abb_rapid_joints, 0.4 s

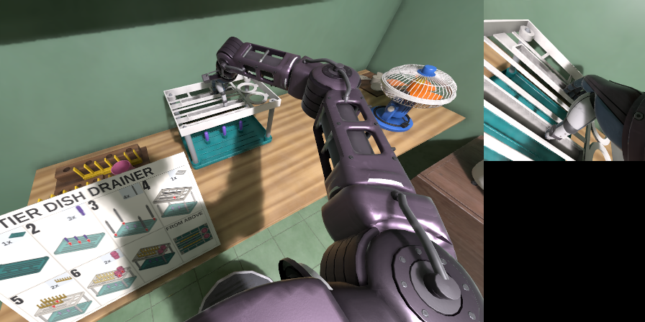R joints 94 37 -94 65 -107 57 -147, 677 -214 200, 1 -2 -100, 100 2 1, 72, tips 13 -4 104, 18 81 105, 3 81 105, -11 81 102, -23 75 92. Torso joints 708. Base. Camera 120 -35 563, 56 -27 -78, -43 -90 0
MoveAbsJ [94.4,36.7,-94.5,65.5,-106.7,57.5,-146.7], vmax, fine, tool0;
g_MoveTo 72.4;
Set_thumb [12.6,-4.1,104.2];
Set_index [17.8,81.1,105.4];
Set_middle [2.8,80.7,104.8];
Set_ring [-10.5,81.3,102.3];
Set_little [-23.1,75.0,91.7];
Set_torso [708.4];
Set_base [0.0,0.0,0.0];

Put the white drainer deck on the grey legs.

MoveAbsJ [95.5,36.5,-94.1,65.3,-105.9,58.9,-147.2], vmax, fine, tool0;
g_MoveTo 76.6;
Set_thumb [12.7,-5.2,104.2];
Set_index [17.8,82.2,105.5];
Set_middle [2.9,83.2,104.9];
Set_ring [-10.5,83.5,102.2];
Set_little [-23.5,78.8,90.8];
Set_base [0.1,0.0,0.0];
